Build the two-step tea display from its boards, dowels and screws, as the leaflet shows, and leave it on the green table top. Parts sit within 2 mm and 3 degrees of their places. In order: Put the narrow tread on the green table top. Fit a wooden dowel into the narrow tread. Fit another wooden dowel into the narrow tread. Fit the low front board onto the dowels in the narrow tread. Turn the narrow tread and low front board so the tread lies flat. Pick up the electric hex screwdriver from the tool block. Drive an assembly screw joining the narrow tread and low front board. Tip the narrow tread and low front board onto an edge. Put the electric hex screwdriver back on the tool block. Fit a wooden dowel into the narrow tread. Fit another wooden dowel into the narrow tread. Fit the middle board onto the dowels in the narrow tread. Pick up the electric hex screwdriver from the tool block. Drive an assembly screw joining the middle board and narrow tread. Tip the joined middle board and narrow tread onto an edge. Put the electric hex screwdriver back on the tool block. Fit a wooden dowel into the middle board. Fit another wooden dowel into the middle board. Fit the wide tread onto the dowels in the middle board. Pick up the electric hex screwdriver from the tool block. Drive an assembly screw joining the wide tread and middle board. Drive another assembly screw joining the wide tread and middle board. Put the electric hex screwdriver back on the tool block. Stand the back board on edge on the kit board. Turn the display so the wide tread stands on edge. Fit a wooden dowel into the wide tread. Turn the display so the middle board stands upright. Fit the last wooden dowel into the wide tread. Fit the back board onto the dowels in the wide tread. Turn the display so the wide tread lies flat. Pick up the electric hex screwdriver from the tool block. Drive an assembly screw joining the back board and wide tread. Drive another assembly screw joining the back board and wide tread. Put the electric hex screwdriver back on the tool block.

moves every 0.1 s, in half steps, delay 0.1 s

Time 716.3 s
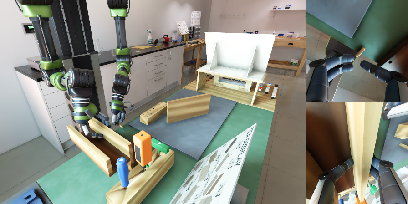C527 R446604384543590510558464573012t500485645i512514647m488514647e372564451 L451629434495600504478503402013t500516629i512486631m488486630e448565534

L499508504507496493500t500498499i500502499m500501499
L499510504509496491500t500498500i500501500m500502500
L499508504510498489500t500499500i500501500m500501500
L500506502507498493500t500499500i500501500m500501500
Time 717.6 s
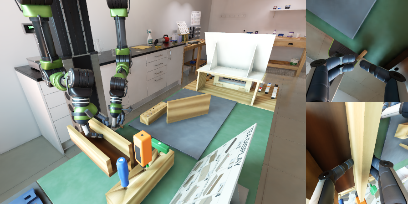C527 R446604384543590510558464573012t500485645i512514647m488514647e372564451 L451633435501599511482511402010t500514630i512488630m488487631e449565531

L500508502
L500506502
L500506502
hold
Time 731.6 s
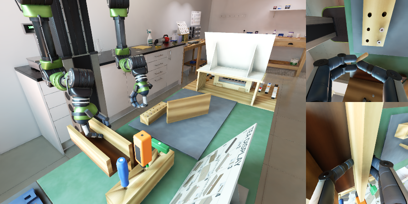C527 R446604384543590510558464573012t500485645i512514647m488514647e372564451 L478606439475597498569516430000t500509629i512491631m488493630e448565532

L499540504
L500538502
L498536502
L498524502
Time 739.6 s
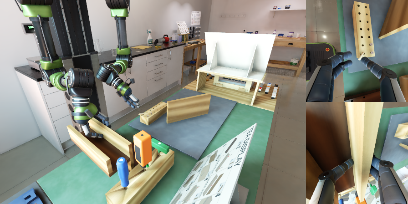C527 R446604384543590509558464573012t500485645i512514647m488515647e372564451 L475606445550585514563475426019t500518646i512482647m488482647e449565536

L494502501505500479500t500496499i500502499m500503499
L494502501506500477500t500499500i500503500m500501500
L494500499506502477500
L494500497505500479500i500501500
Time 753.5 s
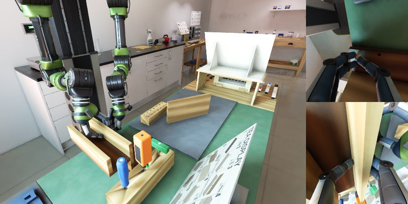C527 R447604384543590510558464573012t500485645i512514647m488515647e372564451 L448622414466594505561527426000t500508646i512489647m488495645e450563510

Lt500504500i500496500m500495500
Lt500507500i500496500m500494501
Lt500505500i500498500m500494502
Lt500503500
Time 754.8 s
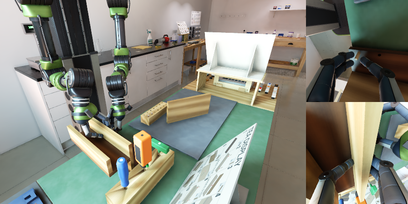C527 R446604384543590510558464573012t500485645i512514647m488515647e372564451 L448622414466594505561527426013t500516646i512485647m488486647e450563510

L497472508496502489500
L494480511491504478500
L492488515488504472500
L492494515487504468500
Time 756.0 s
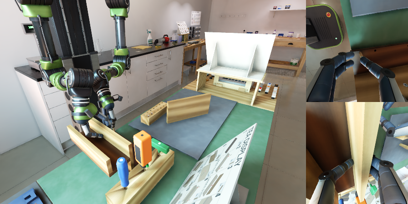C527 R446604384543590510558464573012t500485645i512514647m488514647e372564451 L446617418508599489559486420013t500516646i512485647m488486647e447565523

hold
L502506502
L502512502
L499516504
L499516504
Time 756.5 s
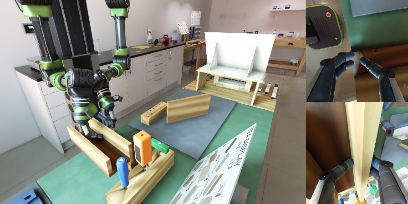C527 R446604384543590510558464573012t500485645i512514647m488514647e372564451 L446618418508599489559487420013t500516646i512485647m488486647e447565523

L497518504
L497522504
L497524504500500500500
L497526504
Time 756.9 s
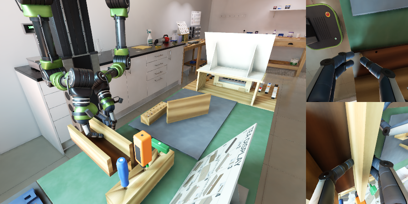C527 R447604384543590509558464574012t500485645i512514647m488515647e372564451 L446621418508599488559486421013t500516645i512485647m488486647e447565523

L497524506
Lt500500501
hold
hold
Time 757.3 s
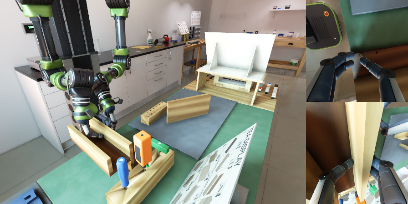C527 R447604384543590509558464574012t500485645i512514647m488515647e372564451 L446622418509599487559484421012t500515645i512485647m488486647e447565524

L497506504t500504502i500498500m500497500
L499490504t500507502i500496500m500495500
L501464504501496504500t500513502i500491500m500490500
L506438503499490506500t500513501
L513432506496480512500t500506500
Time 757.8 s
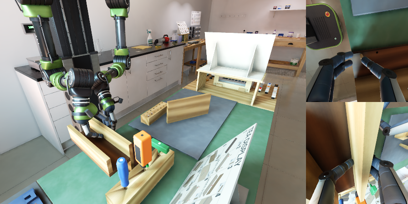C527 R446604384543590509558464573012t500485645i512514647m488514647e372564451 L446620419508599488560486421023t500522646i512481647m488481647e447565524

L521444511496470516500t500500499
L524456514493462517500
L526462514493460519500
L526464514491460519500t500499500
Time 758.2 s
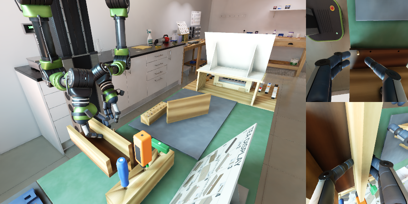C527 R446604384543590510558464573012t500485645i512514647m488514647e372564451 L450608420501599485575490435034t500527646i512476647m488476647e448565525

L526466514491460519500
L526468514491460519500t500499500
L528468514489460519500
L528470514489460517500
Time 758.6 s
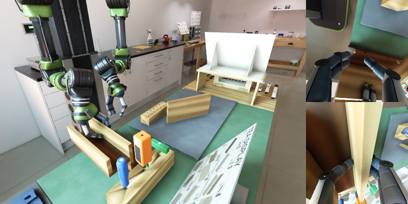C527 R446604384543590510558464573012t500485645i512514647m488514647e372564451 L454603422494598480588496453033t500526646i512476647m488475647e448565526

L528472514487460516500
L530472513487458516500
L530474513487460516500
L530474513486460514500
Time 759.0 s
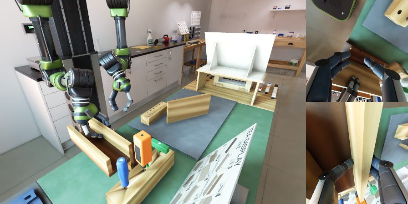C527 R446604384543590510558464573012t500485645i512514647m488514647e372564451 L459598424490595470597504477033t500526646i512476647m488475647e449565528

L530476513486460514500
L532476515486460514500
L530478513485460516500
L530478513483460516500
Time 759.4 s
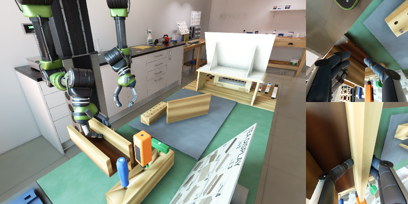C527 R446604384543590510558464573012t500485645i512514647m488514647e372564451 L465593426490591459599512502033t500526646i512476647m488475647e449565531

L531480511483460516500
L533482511484460514500
L533484511484462514500
L533484511484462514500
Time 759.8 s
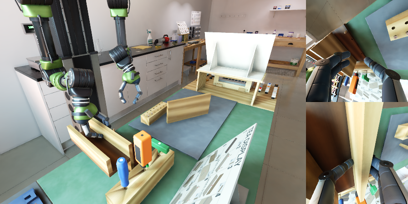C527 R446604384543590510558464573012t500485645i512514647m488514647e372564451 L471589427493585448594523525033t500526646i512476647m488475647e448565533

L531482511481462515500
L531484511481460515500
L531486511481460515500
L531486511483460516500
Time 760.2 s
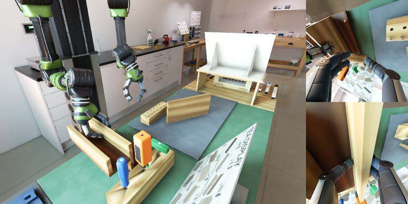C527 R446604384543590510558464573012t500485645i512514647m488514647e372564451 L477586429499578438583536543033t500526646i512476647m488475647e448565536

L531488509483462516500
L531488509483462516500
L531488509483462516500
L531488509483460516500
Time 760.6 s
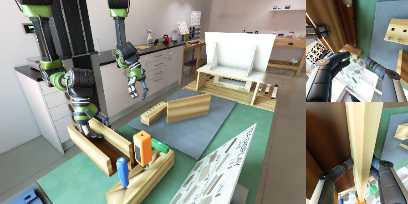C527 R446604384543590510558464573012t500485645i512514647m488514647e372564451 L483584430508571430566549557033t500526646i512476647m488475647e447565537

L529490509483460516500
L529490509483460516500
L529490509483462516500
L529490507485462516500
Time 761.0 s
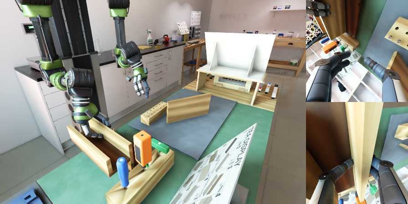C527 R446604384543590509558464573012t500485645i512514647m488514647e372564451 L489582431519565426545561565033t500526646i512476647m488475647e446565538

L527492506485460516500
L527492506485460516500
L527492506485460516500
L527492506485460516500
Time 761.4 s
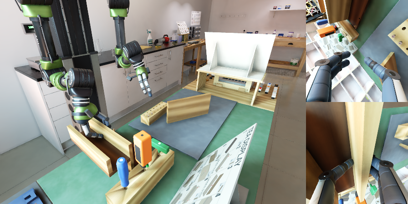C527 R446604384543590509558464573012t500485645i512514647m488514647e372564451 L494580432531561427522571567033t500526646i512476647m488475647e446565537

L525492506485460518500
L525492506485460518500
L525492506487462518500
L523494506487462516500
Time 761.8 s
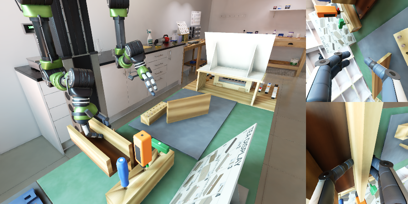C527 R446604384543590509558464573012t500485645i512514647m488514647e372564451 L500579433543558430497578563033t500526646i512476647m488475647e447565535

L523494506487460516500
L523494506489460517500
L521492505489462517500
L516494504492474511500
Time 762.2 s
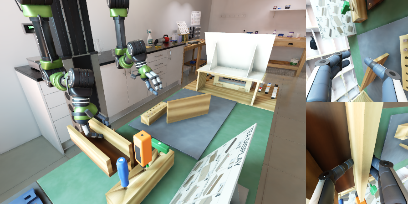C527 R446604384543590509558464573012t500485645i512514647m488514647e372564451 L505578434553558438474581553033t500526646i512476647m488475647e448565532

hold
L502500502500496502500
hold
hold
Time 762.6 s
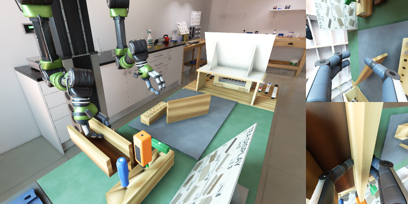C527 R446604384543590510558464573012t500485645i512514647m488514647e372564451 L507578434557559443464581547033t500526646i512476647m488475647e449565530

L506496503497486506500
L514494504492472511500
L521494505489462517500
L523494506489460517500
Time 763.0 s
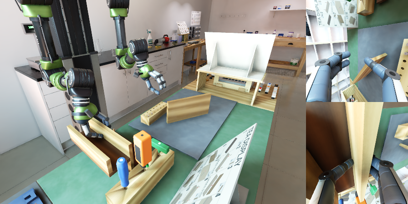C527 R446604384543590509558464573012t500485645i512514647m488514647e372564451 L508577434559560446458580542033t500526646i512476647m488475647e450565528

L521494505491460517500
L521494505491458517500
L521496505491458517500
L521496507491458517500
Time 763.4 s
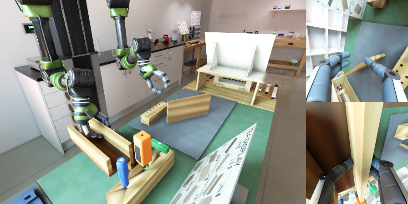C527 R446604384543590509558464573012t500485645i512514647m488514647e372564451 L513577435566564460439576522033t500526646i512476647m488475647e453565522

L521496507491460517500
L521496507491460517500
L523496506493458517500
L521496507493458517500
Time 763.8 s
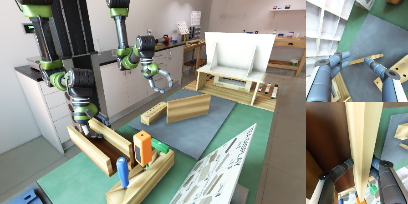C527 R446604384543590509558464573012t500485645i512514647m488514647e372564451 L517576436567569472429570503033t500526646i512476647m488475647e455564519

L521496507493458517500
L523498510493460517500
L523498508493460517500
L523500508493460517500
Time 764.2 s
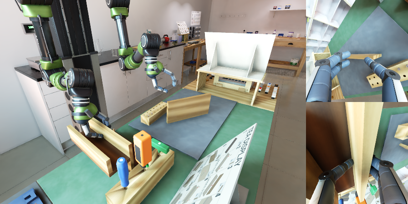C527 R446604384543590509558464573012t500485645i512514647m488514647e372564451 L521576438564575487424562481033t500526646i512476647m488475647e459563514

L523500508491458517500
L523502510493458517500
L525500510493458517500
L525502510493458517500
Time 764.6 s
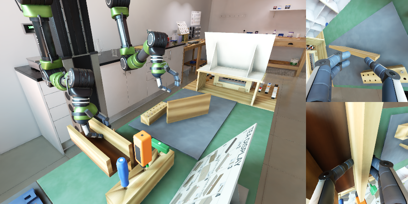C527 R446604384543590509558464573012t500485645i512514647m488514647e372564451 L525576439557582500425552458033t500526646i512476647m488475647e463562510

L527502510491458517500
L526504512493460517500
L526504512493460517500
L526506512493460517500
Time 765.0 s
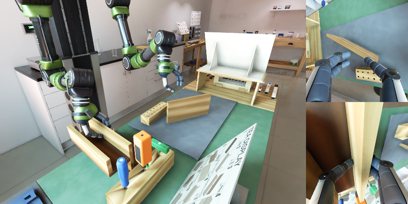C527 R446604384543590509558464573012t500485645i512514647m488514647e372564451 L530577441545589511435541436033t500526646i512476647m488475647e469560506

L528506512491458517500
L528506514491458517500
L530508515491460517500
L530510515491460519500
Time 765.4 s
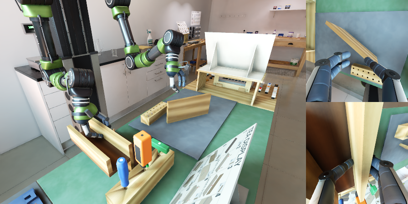C527 R446604384543590510558464573012t500485645i512514647m488514647e372564452 L534579443533593516448532421033t500526646i512476647m488475647e472559505

L532512515491460519500
L532512515491460519500
L534512515491460519500
L534514517489462519500
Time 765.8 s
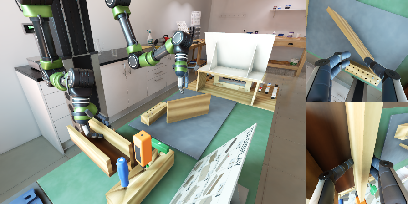C527 R447604384543590509558464573012t500485645i512514647m488514647e372564452 L540581445517597518467523408033t500526646i512476647m488475647e477557505

L536514518489462519500
L536516518489462521500
L536518518489462521500
L538520518488462523500
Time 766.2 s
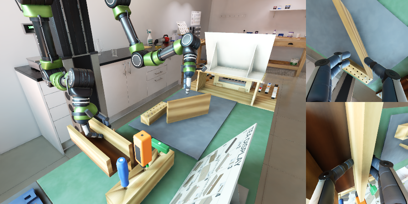C527 R447604384543590509558464573012t500485645i512514647m488514647e372564452 L546584448501599514488514402033t500526646i512476647m488475647e482555506

L540520518486462522500
L542520519486462522500
L542522519486464522500
L542522519486464522500
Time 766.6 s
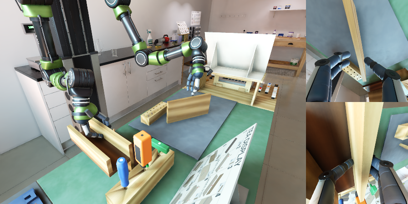C527 R447604384543590509558464573012t500485645i512514647m488514647e372564452 L553588451484599504511506401033t500526646i512476647m488475647e488554508

L542524519486464522500
L538524518486466522500
L526514514490476515500
L511506508
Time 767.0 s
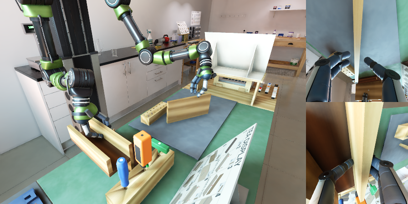C527 R447604384543590509558464573012t500485645i512514647m488514647e372564452 L560592453470595491532501405033t500526646i512476647m488475647e493551510

hold
hold
hold
hold
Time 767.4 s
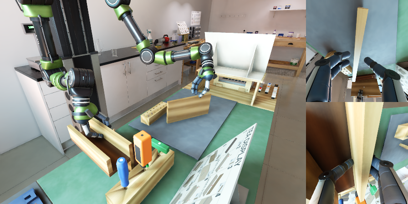C527 R447604384543590509558464573012t500485645i512514647m488514647e372564452 L562593454468594487537500407033t500526646i512476647m488475647e494551511

hold
L492518499
L484538496
L481552495
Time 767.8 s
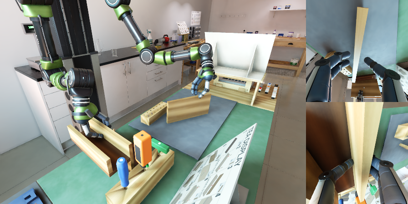C527 R447604384543590509558464573012t500485645i512514647m488514647e372564452 L561595454468594487537500407033t500526646i512476647m488475647e494551511

L481552495
L483544493
L484536496
L490522498
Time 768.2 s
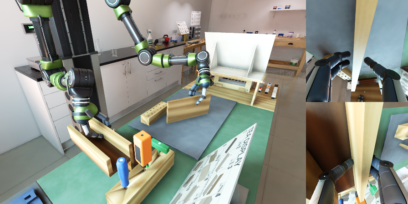C527 R447604384543590509558464573012t500485645i512514647m488514647e372564452 L558604453468594487537500407033t500526646i512476647m488475647e491553511

hold
L498502500
Lt500495500i500505500m500505500
Lt500494500i500506500
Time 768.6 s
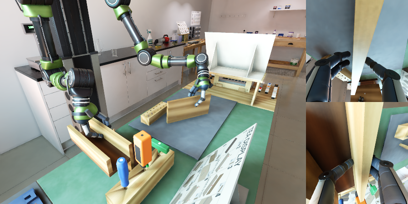C527 R447604384543590509558464573012t500485645i512514647m488514647e372564452 L558606452468594487537500407031t500525646i512477647m488476647e490553512

Lt500494500i500506500m500506500
Lt500494500i500506500m500506500
Lt500494500i500506500m500506500
Lt500494500i500506500m500506500
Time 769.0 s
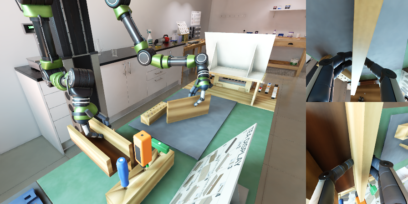C527 R447604384543590509558464573012t500485645i512514647m488514647e372564452 L558606452468594487537500407018t500518646i512483647m488483647e490553512

Lt500494500i500503500m500506500
Lt500499499i500501499m500503499
Lt500483491i500515493m500513494
Lt500468480i500527486m500525487
Lt500459469i500535479m500534479
